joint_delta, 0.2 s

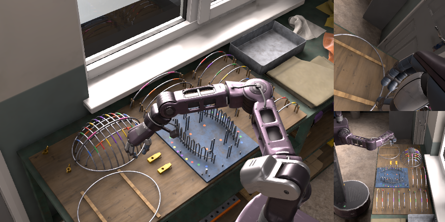R joints 100 51 -104 98 106 -47 -17, 527 -134 186, 0 0 -100, 54 84 0, 17, tips 13 24 104, 20 54 105, 5 54 105, -8 34 55, -18 33 50. Torso joints 701. Base. Camera -7 501 1269, 39 -56 -73, -81 -59 3

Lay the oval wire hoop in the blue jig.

R431499551426606433244499t500499500i500502500m500501500r500500501l500500500 B500500500
